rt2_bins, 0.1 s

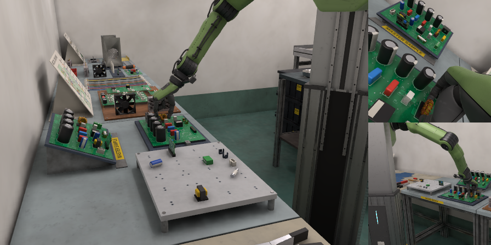R 224 -594 0, 1 -2 -100, 82 -57 2, 15, tips 16 26 124, 16 67 125, 7 45 63, -10 43 56. Base. Camera 1176 263 414, -74 -58 -33, -61 79 -2

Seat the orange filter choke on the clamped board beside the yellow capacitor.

0 128 128 128 128 128 128 254 128 128 128 128 128 128 128 128 128 128 128 128 128 128 128
